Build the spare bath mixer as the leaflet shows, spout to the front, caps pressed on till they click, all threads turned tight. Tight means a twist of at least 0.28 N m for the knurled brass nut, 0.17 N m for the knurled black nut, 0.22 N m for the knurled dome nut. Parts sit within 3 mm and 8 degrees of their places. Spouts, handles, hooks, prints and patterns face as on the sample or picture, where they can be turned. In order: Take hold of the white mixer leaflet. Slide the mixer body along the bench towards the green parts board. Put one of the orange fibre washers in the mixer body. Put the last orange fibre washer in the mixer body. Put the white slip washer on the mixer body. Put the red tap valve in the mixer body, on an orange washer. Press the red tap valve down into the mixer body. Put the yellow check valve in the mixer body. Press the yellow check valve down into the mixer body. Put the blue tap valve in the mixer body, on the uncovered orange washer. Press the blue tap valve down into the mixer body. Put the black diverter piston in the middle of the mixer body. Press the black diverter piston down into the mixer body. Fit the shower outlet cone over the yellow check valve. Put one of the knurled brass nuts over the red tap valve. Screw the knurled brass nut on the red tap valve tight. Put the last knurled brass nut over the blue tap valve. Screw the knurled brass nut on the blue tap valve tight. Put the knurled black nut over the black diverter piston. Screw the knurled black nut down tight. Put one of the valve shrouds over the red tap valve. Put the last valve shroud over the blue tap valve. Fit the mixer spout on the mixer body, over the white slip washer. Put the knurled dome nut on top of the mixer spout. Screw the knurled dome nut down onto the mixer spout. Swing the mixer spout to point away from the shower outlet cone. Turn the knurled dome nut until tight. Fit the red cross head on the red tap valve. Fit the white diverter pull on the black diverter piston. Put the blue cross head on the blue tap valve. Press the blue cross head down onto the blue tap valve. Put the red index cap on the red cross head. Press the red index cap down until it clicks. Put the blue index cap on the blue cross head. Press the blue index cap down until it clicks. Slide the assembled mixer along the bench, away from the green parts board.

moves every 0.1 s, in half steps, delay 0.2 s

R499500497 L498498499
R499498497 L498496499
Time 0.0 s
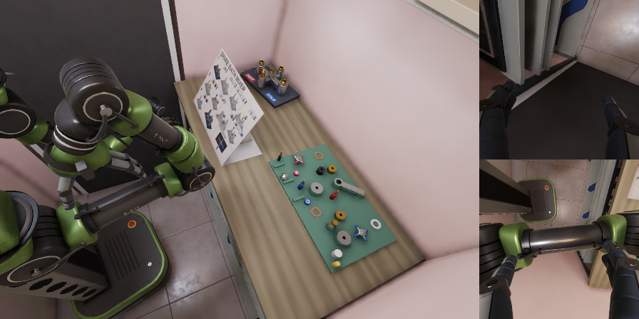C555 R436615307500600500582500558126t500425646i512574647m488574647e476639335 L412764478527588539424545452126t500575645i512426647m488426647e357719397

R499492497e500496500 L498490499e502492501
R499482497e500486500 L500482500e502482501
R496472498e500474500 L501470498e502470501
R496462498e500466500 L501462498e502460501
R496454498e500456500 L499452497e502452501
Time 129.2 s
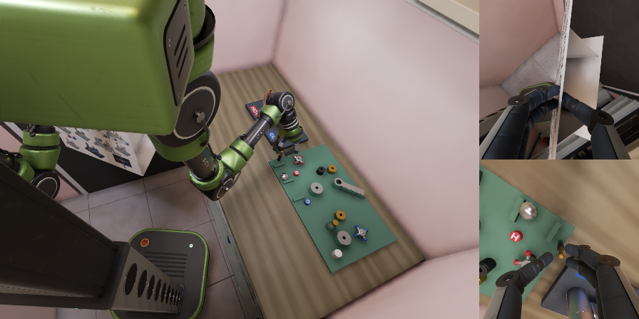C555 R558687390500600500413500548018t500482645i512517646m488517646e490648333 L369650401471596497536513592000t500507644i512494646m488493646e367651322

R498534496
R500520497
hold
hold
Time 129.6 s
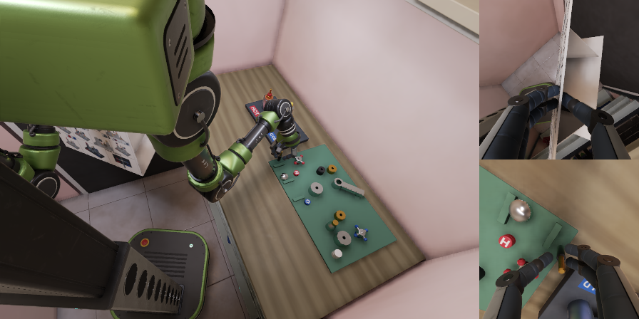C555 R558694390500600500413500548018t500482645i512517646m488517646e490649331 L369650401471596497536513592000t500507644i512494646m488493646e367651322

hold
R498498499t500504500i500496500m500497500
Rt500505500m500496500
Rt500505500i500495500m500496500
Rt500505500i500495500m500496500
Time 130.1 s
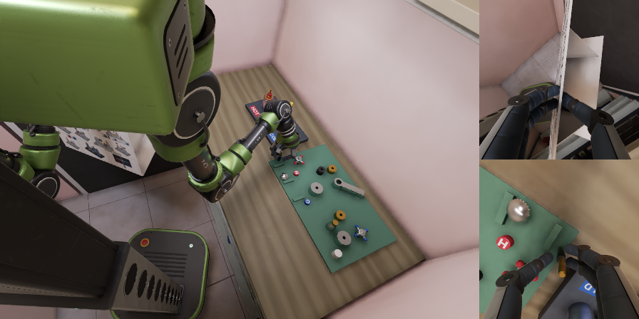C555 R558695390500600500413500548016t500483646i512516646m488516646e489649331 L369650401471596497536513592000t500507644i512494646m488493646e367651322

Rt500505500i500495500m500496500
Rt500505500i500495500m500496500
Rt500501500i500499500m500499500
Rt500504498i500497499m500498499
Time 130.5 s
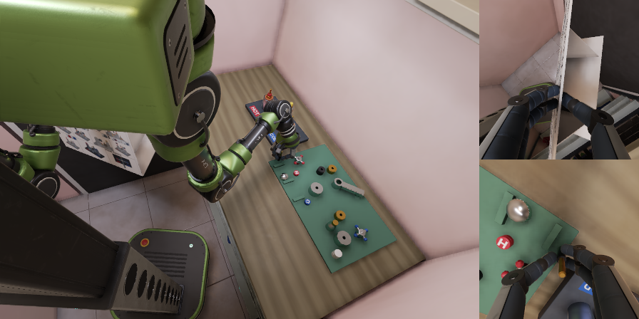C555 R558695390500600500413500548006t500489646i512511647m488512646e489649331 L369650401471596497536513592000t500507644i512494646m488493646e367651322

Rt500507496i500495497m500495498
Rt500508496i500494497
Ri500494498m500493498
Rm500493497
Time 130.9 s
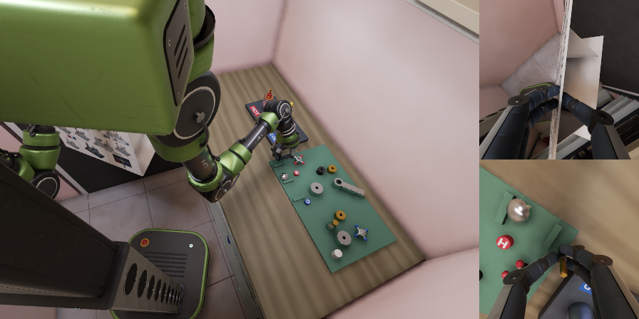C555 R558695390500600500413500548003t500490645i512510647m488511647e489649331 L369650401471596497536513592000t500507644i512494646m488493646e367651322

hold
hold
R500468500
R501438508
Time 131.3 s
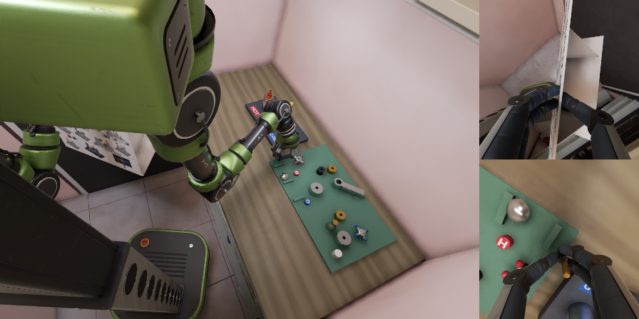C555 R558695390500600500413500548002t500491645i512509647m488511646e489649331 L369650401471596497536513592000t500507644i512494646m488493646e367651322

R507410535502498501500
R512402563502494501500
R516400588502490504500
R516404601502490504500
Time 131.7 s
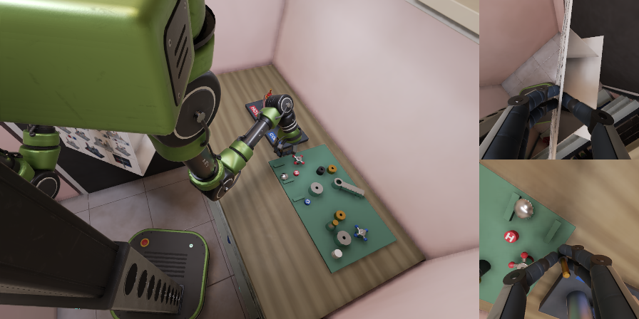C555 R558687392500600500412500548002t500491645i512509647m488511646e491648333 L369650401471596498536513592000t500507644i512494646m488493646e367651322

R513410608504490505500
R510416613504490505500
R505432620504488505500
R500450626504488505500
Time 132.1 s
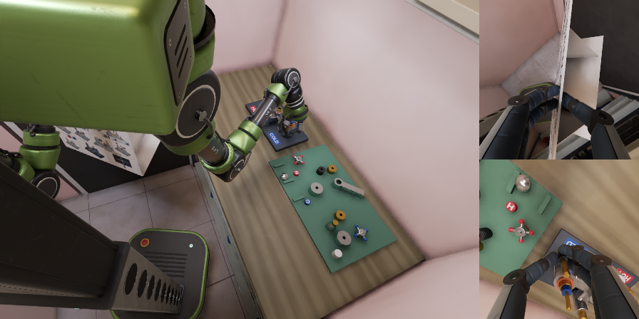C555 R561672408498600501410497544002t500491645i512509647m488511646e499642347 L369650401471596497536513592000t500507644i512494646m488493646e367651322

R494482631504488505500
R490508631505488506500
R488528609
R488534582505494504500
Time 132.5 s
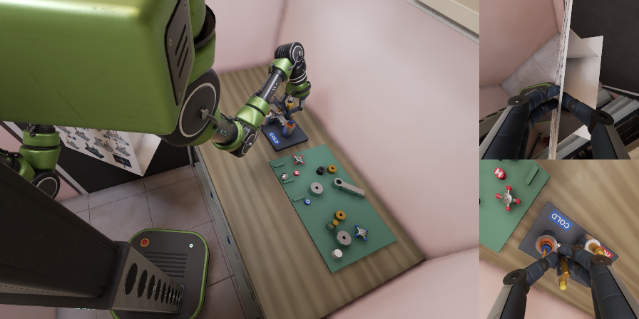C555 R561663432494600502407493537002t500491645i512509647m488511646e507630367 L369650401471596498536513592000t500507644i512494646m488493646e367651322

R490526547
hold
hold
hold
